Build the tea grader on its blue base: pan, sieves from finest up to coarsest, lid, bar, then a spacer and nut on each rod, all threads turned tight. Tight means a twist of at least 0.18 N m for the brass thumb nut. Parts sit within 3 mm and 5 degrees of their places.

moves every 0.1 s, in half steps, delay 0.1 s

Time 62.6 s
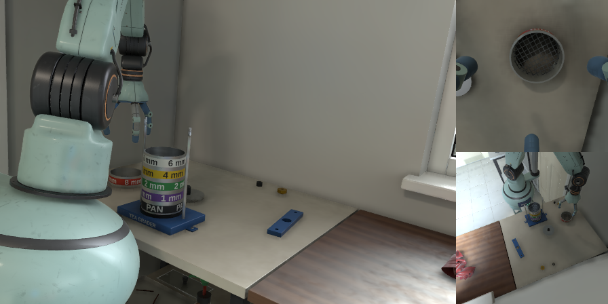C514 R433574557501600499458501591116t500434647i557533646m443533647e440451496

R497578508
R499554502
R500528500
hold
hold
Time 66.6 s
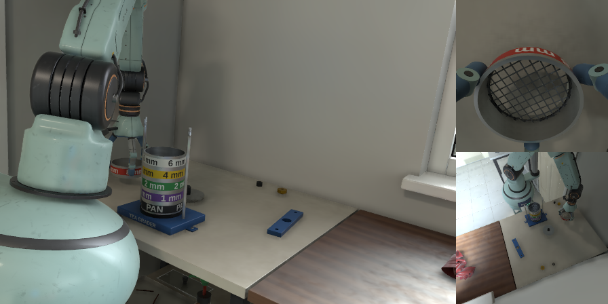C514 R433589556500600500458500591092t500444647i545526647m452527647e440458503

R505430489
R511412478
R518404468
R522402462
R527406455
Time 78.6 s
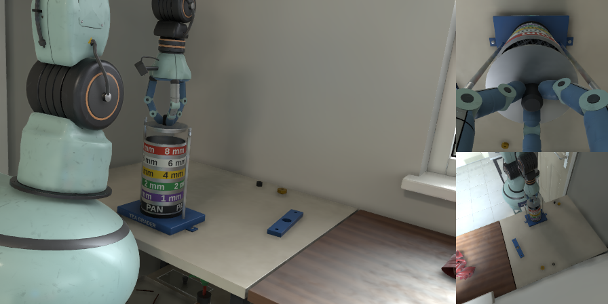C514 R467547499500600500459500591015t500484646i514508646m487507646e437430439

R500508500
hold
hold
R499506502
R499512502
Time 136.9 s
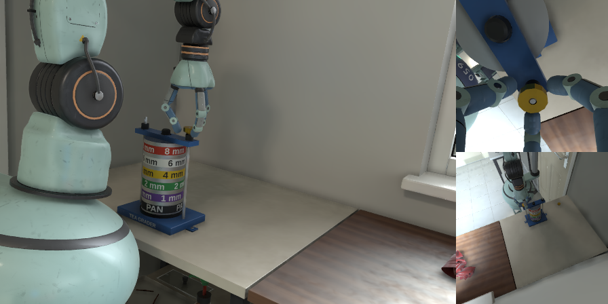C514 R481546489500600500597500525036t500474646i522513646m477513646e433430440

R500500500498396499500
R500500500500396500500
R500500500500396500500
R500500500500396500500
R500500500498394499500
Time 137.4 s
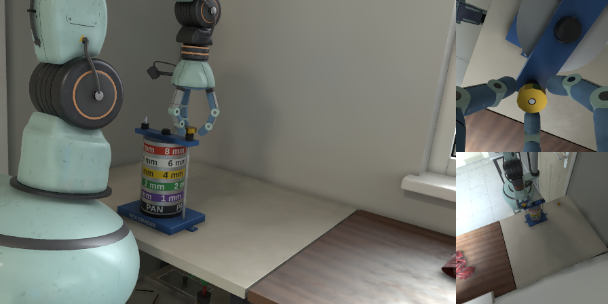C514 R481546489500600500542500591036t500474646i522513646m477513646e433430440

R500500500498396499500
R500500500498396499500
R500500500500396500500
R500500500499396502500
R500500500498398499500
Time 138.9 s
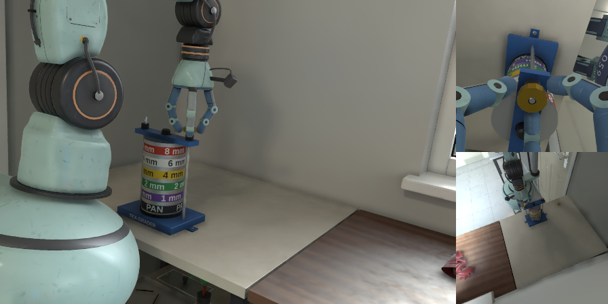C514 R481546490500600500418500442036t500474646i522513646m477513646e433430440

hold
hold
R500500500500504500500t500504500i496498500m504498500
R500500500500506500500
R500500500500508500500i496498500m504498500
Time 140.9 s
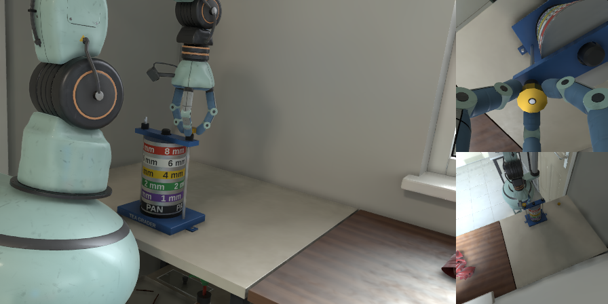C514 R481546489500600500532500595023t500481646i517510646m483510646e433430440

R500500500500606500500
R500500500500604500500
R500500500501602498500
R500500500501604498500
R500498500502606501500
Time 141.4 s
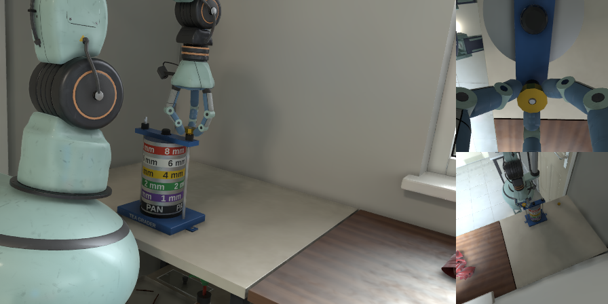C514 R481546489501600500597500526023t500481646i517509646m483510646e433430440

R500498500502604501500
R500500500500604500500m515493492
R500500500500604500500
R500500500501606498500
R500500500501604498500
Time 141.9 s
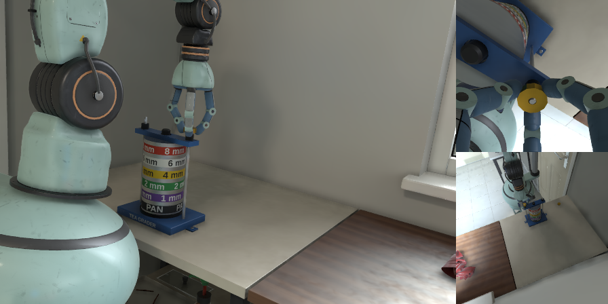C514 R481546489500600499575499434023t500481646i517509646m483510646e433430440

R500498500502604501500
R502498501502604501500
R500500500500604500500
R500500500500604500500
R501500498500606500500
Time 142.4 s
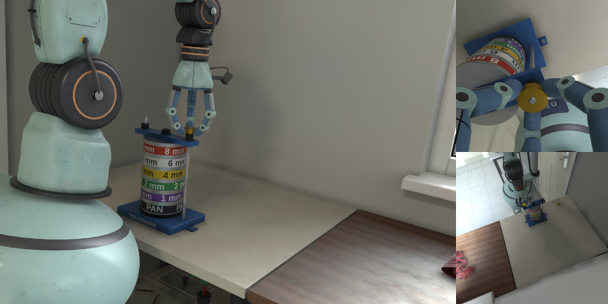C514 R481546490500600500477500403023t500481646i517509646m483510646e433430440

R501500498500596500500
R500498500500558500500
R500498500500520500500
R501500498
R501500498500500500500
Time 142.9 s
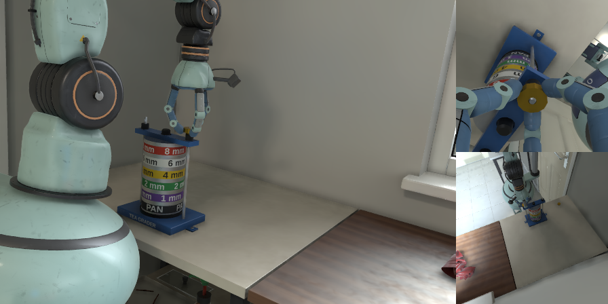C514 R481546490500600500444500417023t500481646i517509646m483510646e433430440

Rt500508496i488493494m511495495
R501498498500496500500t500503499i496497498m504498498
R500498500500494500500t500499500i501501500m499501500
R500500500500494500500t500497500i503502500m498502500
R500500500500486500500t500496500i503502500m497502500
R500500500500452500500
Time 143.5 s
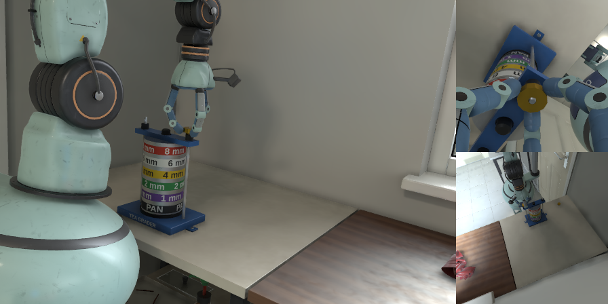C514 R481546489500600500448500415028t500478646i519511646m481511646e433430440

R500500500500416500500i503501500
R500500500498400499500t500499500i502501500m498501500
R500500500498396499500t500499500
R500500500500396500500i501501500
R501500498500398500500t500499500
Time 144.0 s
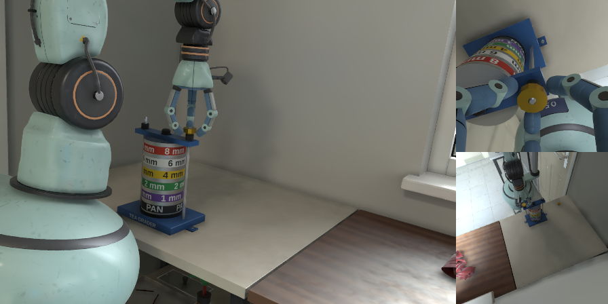C514 R481546490500600500527499404035t500475646i522512646m478513646e433430440

R501500498500396500500
R500500500500396500500
R500500500498396499500
R500500500498396499500
R500500500500396500500
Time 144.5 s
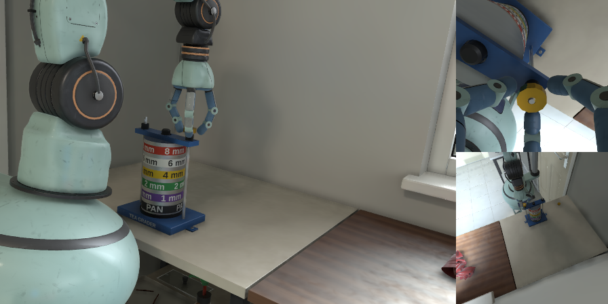C514 R481546489501600500595499468036t500474646i523513646m478513646e433430440

R500500500499396502500
R500500500498396499500
R500500500498396499500
R500500500500396500500
R500500500500398500500
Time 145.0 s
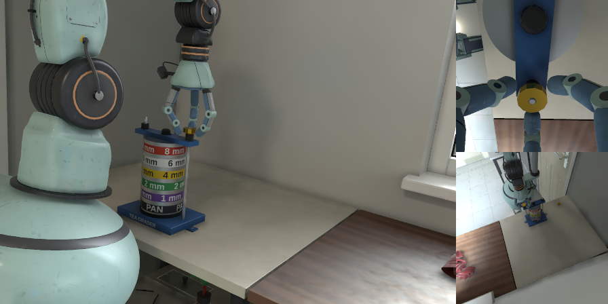C514 R481546489500600500580500560036t500474646i523513646m478513646e433430440

R500500500498394499500
R500500500498396499500
R500500500499398502500
R500500500499394502500
R502500501498396499500
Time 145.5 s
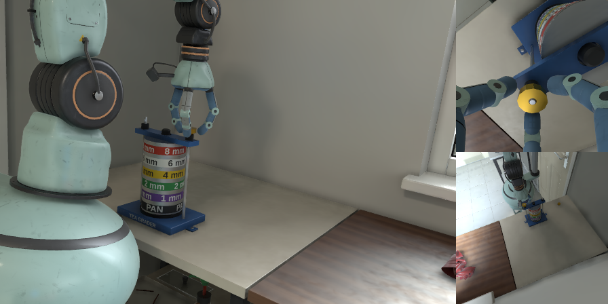C514 R481546489500600500495500600036t500474646i523513646m478513646e433430440

R500500500498394499500
R500500500500396500500
R500500500500396500500
R500500500500396500500
R500500500498396499500
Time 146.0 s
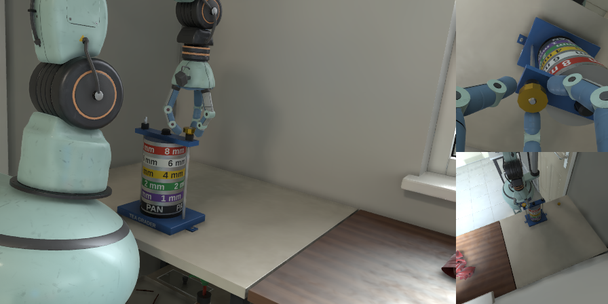C514 R481546489500600500414500551036t500474646i523513646m478513646e433430440

R500500500498396499500
R500500500500396500500
R500500500500396500500
R500500500500404500500
R500500500500440500500
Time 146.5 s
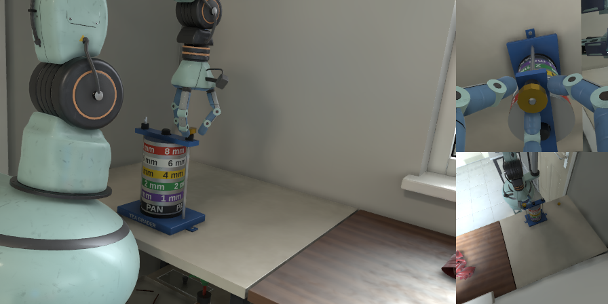C514 R481546489500600500409500457036t500474646i523513646m478513646e433430440

hold
hold
hold
R498500499500504500500t500504500i496498500m503498500
R498500499500506500500
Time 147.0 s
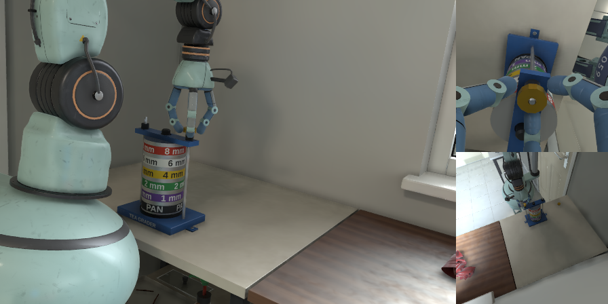C514 R481546489500600500418500443036t500474646i523513646m478513646e433430440

R500500500500506500500i496498500
R500500500500514500500t500504500i496498500m503498500
R500500500500548500500i496498500m503498500
R500500500500584500500t500501501i499500500m503498501
R500500500500600500500t500501499i497498498m502499499
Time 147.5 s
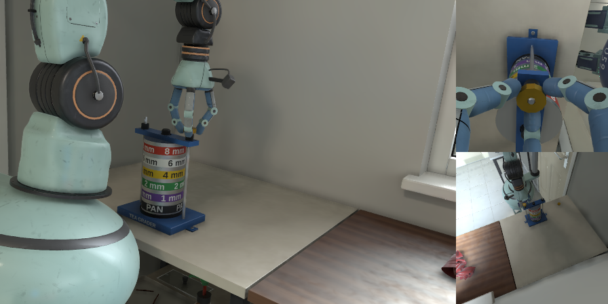C514 R481546489500600500406500467026t500479647i518510647m482511646e433430440

R500502500500604500500t500507497i490495495m508495496
R500502500502602501500t500512495i484491492m514491492
R500500500502604501500t500512495i483491492m515491492
R500500500500604500500i484491492
R502500501500604500500i485491492m514490492
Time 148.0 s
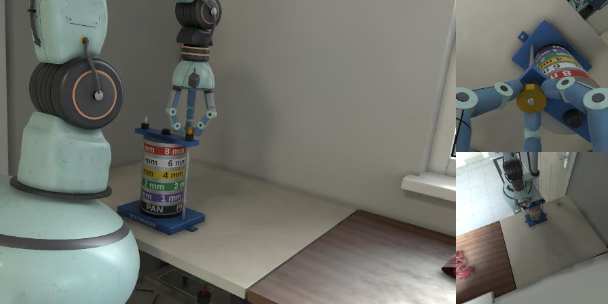C514 R480546489500600500419500559023t500481646i516510646m483511646e433430440

R502500501500606500500
R501500498502606501500
R501500498502604501500
R501500498500604500500
R501500498500604500500
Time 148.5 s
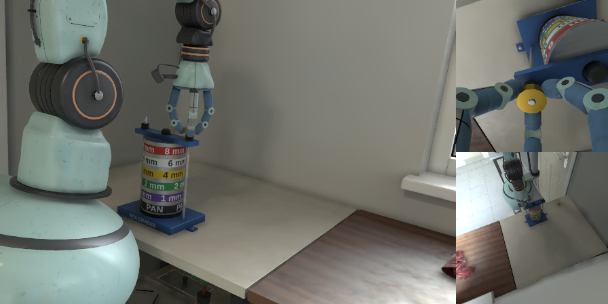C514 R481546489500600500514500599023t500481646i517510646m483511646e433430440

R501500498500604500500
R501500498500604500500
R501500498502606501500
R501500498503604500500
R500500497500604500500
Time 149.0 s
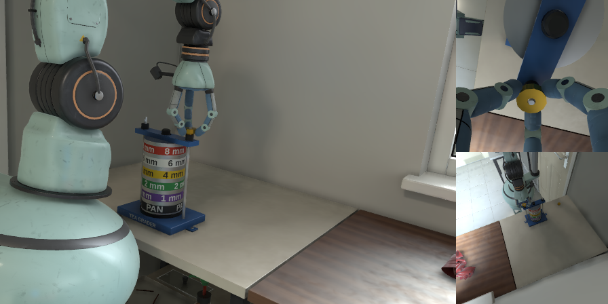C514 R481546490500600500590500544023t500481646i517509646m484510646e433430440

R500500497500606500500
R500500500500604500500
R498500499500604500500
R500500497502604501500
R498500499503604500500m512489493
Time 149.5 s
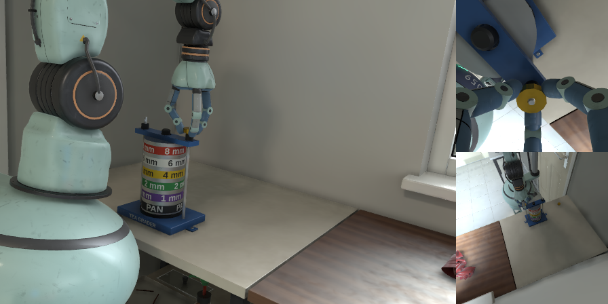C514 R481547489500600500591500459023t500481646i517510646m484511646e433430440

R498500499500604500500
R500500500500604500500
R500500500500604500500
R498500499500606500500
R500500500500606500500
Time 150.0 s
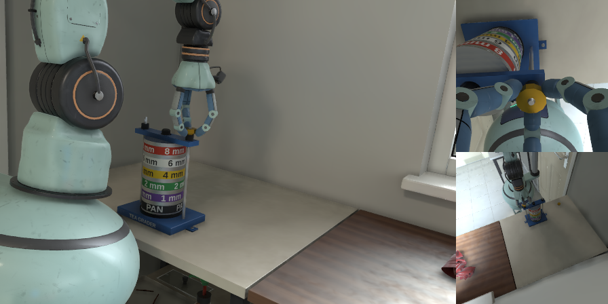C514 R481547489500600500517500401023t500480646i517510646m483510646e433430440

R500500500500604500500
R500500500502596501500
R500500500500562500500
R500500500500522500500t500512494i486490492m513490492
Rt500510495i489492494m511491494
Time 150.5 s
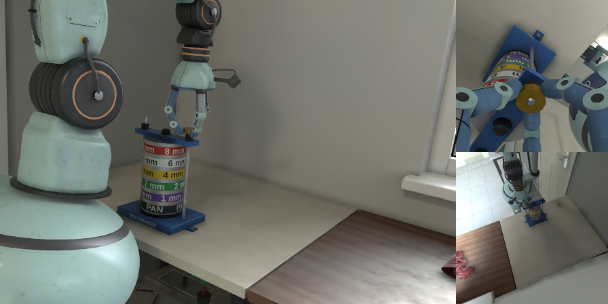C514 R481547489500600499444500417023t500480646i516510646m483510646e433430440

Rt500508496i491493495m508493495
Rt500506498i493495497m506494497
R499500502500496500500t500502499i497498499m502498499
R499500502500494500500t500499500i501501500m499501500
R500500500500494500500t500497500i502502500m497502500
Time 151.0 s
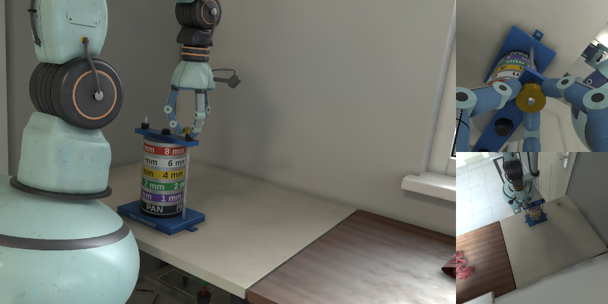C514 R481547489500600500446500416026t500479646i518510647m482510646e433430440

R500500500500486500500t500496500i503502500m497502500
R500500500500452500500
R500500500498416499500i503501500m498501500
R500500500498400499500i502501500
R500500500500396500500t500499500i502501500m498501500
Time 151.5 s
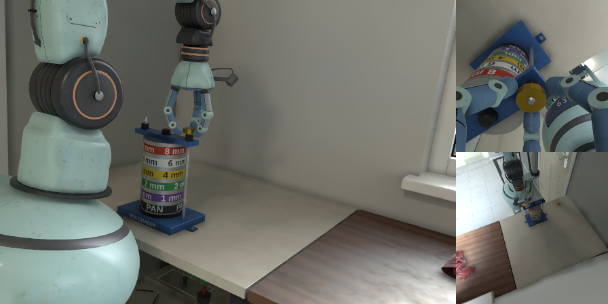C514 R481547489500600499506499400034t500475646i522512647m479512646e433430440

R500500500500394500500
R500500500500394500500
R500500500500396500500
R502500501498396499500
R502500501498396499500
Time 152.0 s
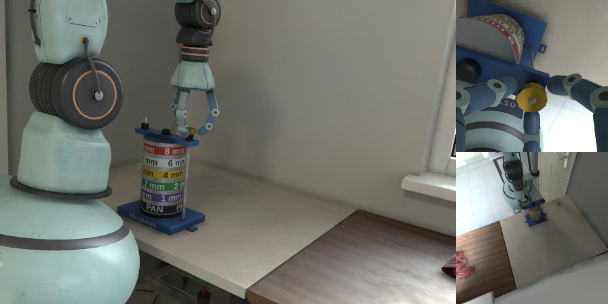C514 R481546489501600500581499442036t500474646i523513647m477513646e433430440

R500500500500396500500
R500500500500398500500
R500500500498396499500
R500500500498396499500
R500500500499398502500
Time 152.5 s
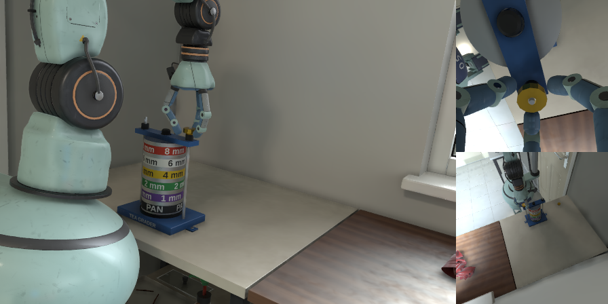C514 R481547489501600500594499535036t500474646i523513647m477513646e433430440

R500500500499396502500
R500500500500396500500
R500500500498396499500
R500500500498396499500
R499500502500396500500
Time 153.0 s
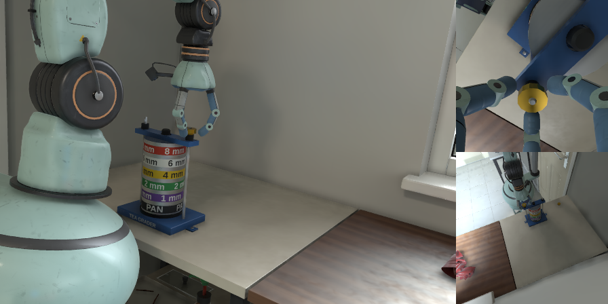C514 R481546489500600500525500597036t500474646i523513647m477513646e433430440

R500500500500394500500
R500500500498396499500
R500500500498398499500
R500500500500396500500
R500500500500394500500
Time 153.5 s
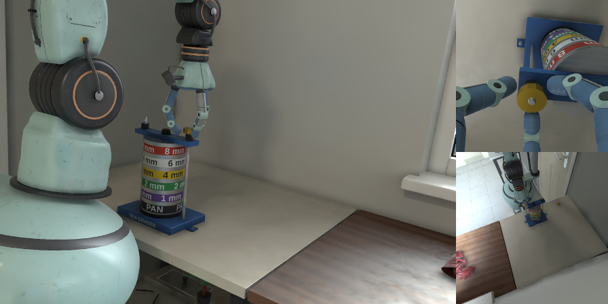C514 R481546489500600500433500574036t500474646i523513647m477513646e433430440

R500500500498396499500
R500500500498398499500
R500500500500396500500
R500500500500398500500
R500500500498396499500
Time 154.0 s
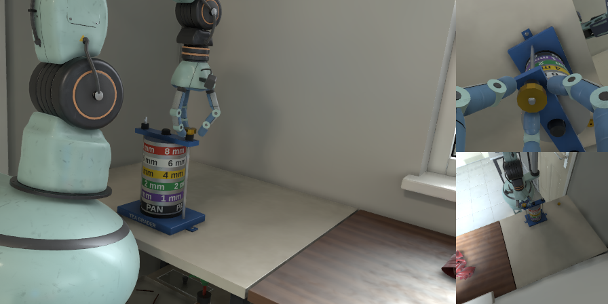C514 R481546489500600500401500486036t500474646i523513647m477513646e433430440

R500500500498404499500
R500500500500440500500
R500500500500478500500
hold
hold
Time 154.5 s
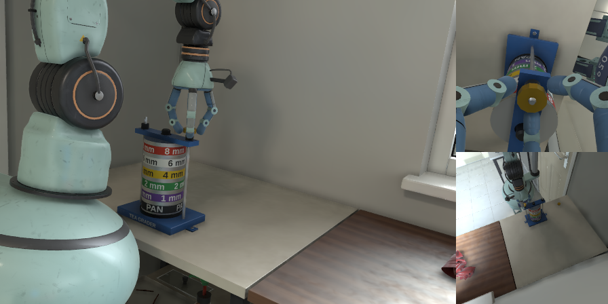C514 R481546490500600499418500443036t500474646i523513647m477513646e433430440

R500500500500504500500t500504500i496498500m503498500
R500500500500506500500
R500500500500508500500t500504500i496498500m504498500
R500500500500514500500t500504500i495497500m504498500
R500500500502550501500t500504500
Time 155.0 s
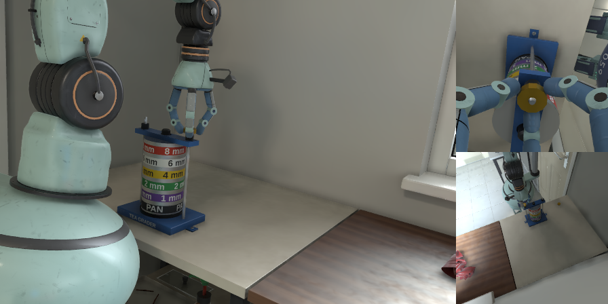C514 R481546490500600499414500449027t500478646i519511647m481511646e433430440

R500500500502590501500t500499500i500500499m504498500
R500500500500608500500t500501500i497499499m501500500
R500502500500610500500t500506497i491495496m506496497
R500500500500610500500t500512495i485492493m512493494
R500500500502610501500t500514494i482491491m515490492
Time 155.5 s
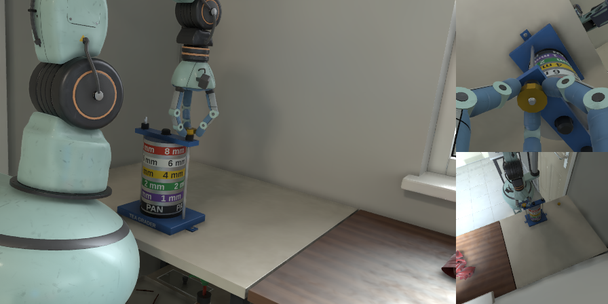C514 R481547489500600500408500540024t500480646i517509647m483510646e433430440

R500500500502612501500
R500500500500610500500
R502500501500610500500m515490491
R502500501502610501500
R500500500502612501500
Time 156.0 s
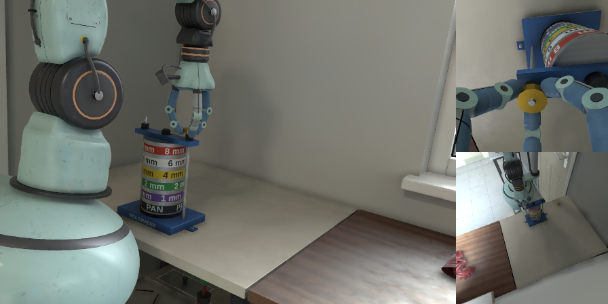C514 R481547489500600500488500599023t500481646i517508646m483510646e433430440

R500500500500612500500
R502500501500612500500
R502500501502612501500
R500500500502610501500
R500500500500612500500i482493492m514490492
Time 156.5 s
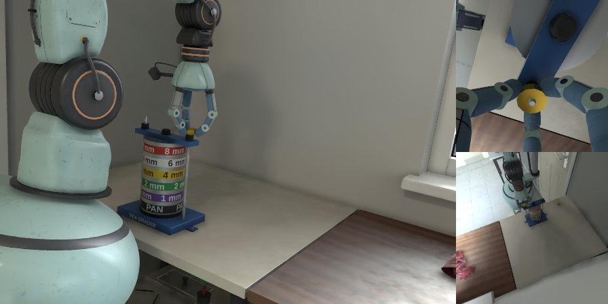C514 R481547489500600500580500560023t500481646i517508646m484510646e433430440

R500500500500610500500
R500500500501612498500
R500500500503612500500
R501500498502612501500
R501500498502614501500
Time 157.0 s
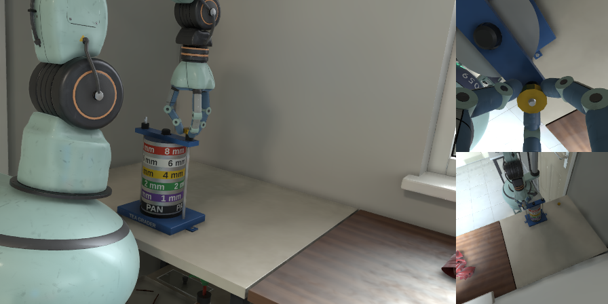C514 R481547490500600500592500461023t500480646i517509647m483510646e433430440

R500500500500610500500
R500500500500612500500
R500500500500610500500
R500500500502612501500
R500500500502610501500
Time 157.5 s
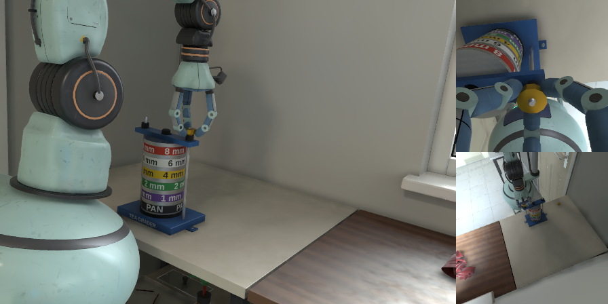C514 R481547490500600500512500401023t500481646i517509647m483510646e433430440

R500500500500610500500i482494491
R500500500500604500500
R500500500500566500500
hold
R500500500500504500500t500510496i485495493m513491493
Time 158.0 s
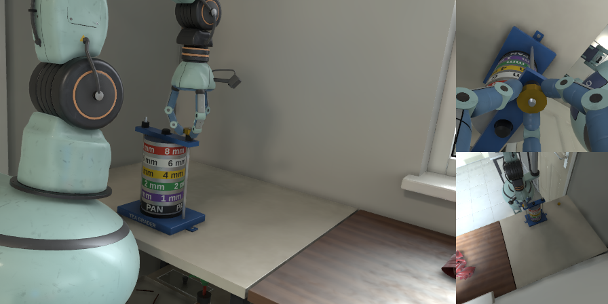C514 R481547489500600499445500416023t500481646i516509647m483510646e434430440

Rt500508496i488496494m510492494
hold
Rt500506498i491497496m508494496
R499500502500496500500t500502499i497499499m503498499
R499500502500494500500t500499500i501500500m499501500
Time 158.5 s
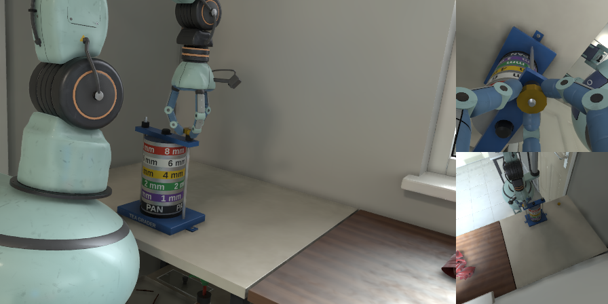C514 R481547489500600499446500416024t500480646i517510647m482510646e434430440

R500500500500494500500t500497500i502501500m497502500
R500500500500486500500t500495500i504502500m496502500
R500500500500452500500t500495500i506503500m496503500
R500500500500416500500t500497500i504503500m498502500
R500500500500400500500
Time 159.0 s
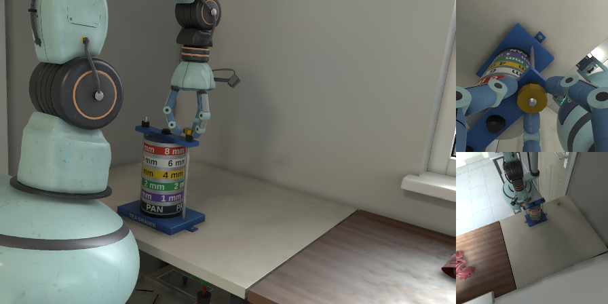C514 R481547490500600500479500402036t500474646i523513647m478513646e433430440

R500500500500396500500
R500500500498396499500
R500500500498396499500
R500500500500396500500
R500500500500396500500
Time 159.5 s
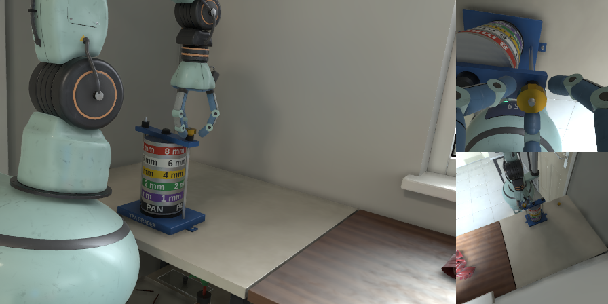C514 R481547490501600500569500427037t500474646i523514647m478513646e433430440

R500500500500396500500
R498500499500398500500
R500500500498396499500
R500500500498396499500
R500500500500396500500
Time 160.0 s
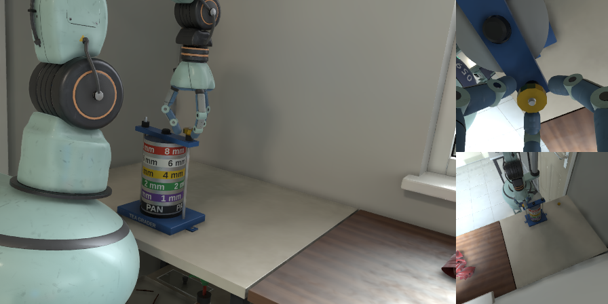C514 R481547490501600500599499516037t500474646i523514647m478513646e433430440

R500500500500394500500
R500500500498396499500
R500500500498396499500
R500500500498398499500
R500500500498396499500
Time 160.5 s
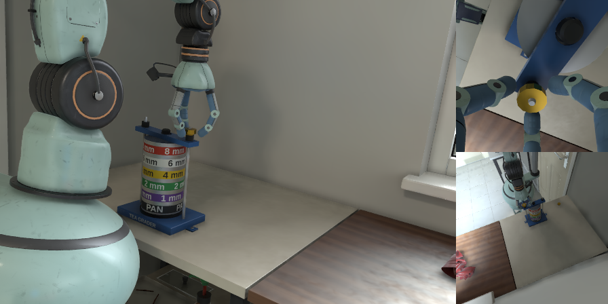C514 R481547489500600500542499591037t500474646i523514647m478513646e433430440

R500500500499396502500
R500500500499396502500
R500500500498394499500
R500500500500396497500
R500500500500396500500
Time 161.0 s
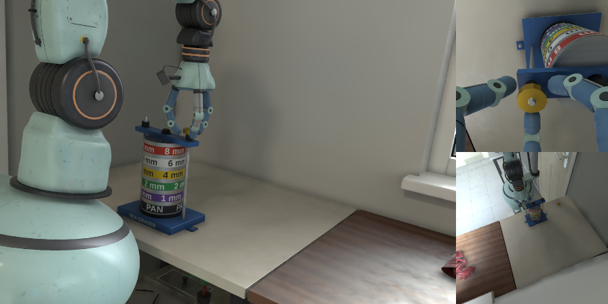C514 R481547489500600500447500585037t500474646i523514647m478513646e433430440

R500500500500398500500
R500500500498396499500
R500500500498396499500
R500500500500396500500
R500500500500396500500
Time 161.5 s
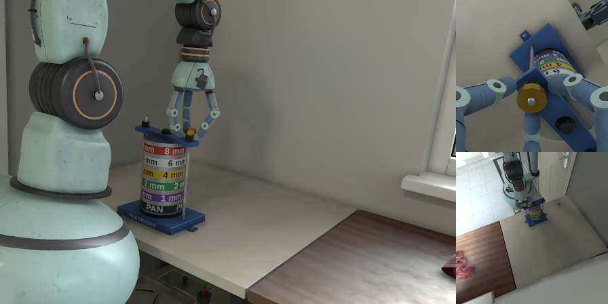C514 R481547489500600500400500504037t500474646i523514647m478513646e433430440

R500500500498396499500
R500500500498402499500
R500500500500440500500
R500500500500480500500
hold
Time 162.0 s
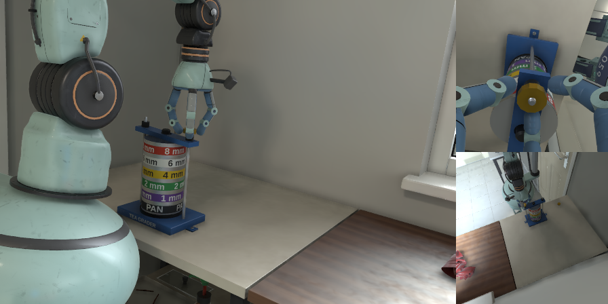C514 R481547489500600499419500442037t500474646i523514647m478513646e434430440

hold
R500500500500504500500t500504500i495497499m503498500
R500500500500506500500
R500500500500506500500t500504500i495497500m503498500
R500500500500514500500t500504500i496498500m503498500
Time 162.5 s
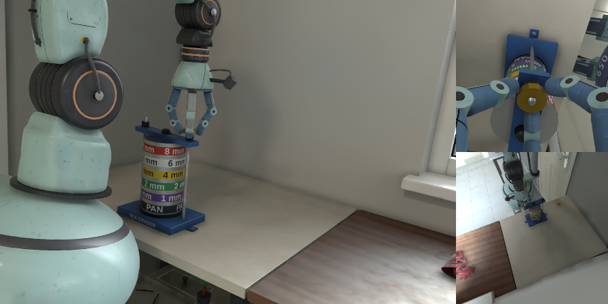C514 R481547489500600499417500445029t500478646i519511646m480511646e434430440

R500500500502548501500t500504500i496498500m503498500
R500500500502584501500t500502500i500499500m504498500
R500500500500600500500t500504498i494497497m505497498
R500500500500604500500t500509496i487494494m511493494
R500500500500604500500t500513494i482491491m515490491
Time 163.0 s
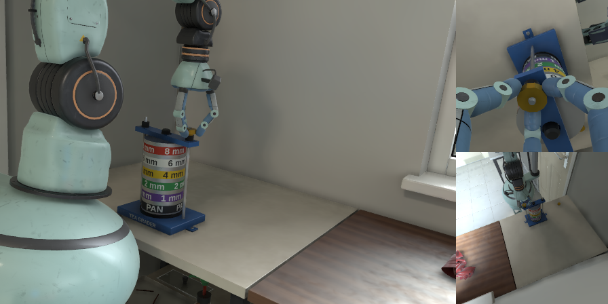C514 R481547490500600500401500513024t500480646i518510646m483511646e433430440

R500500500502606501500
R500500500502604501500
R500500500500604500500
R500500500500604500500m514492493
R500500500502604501500
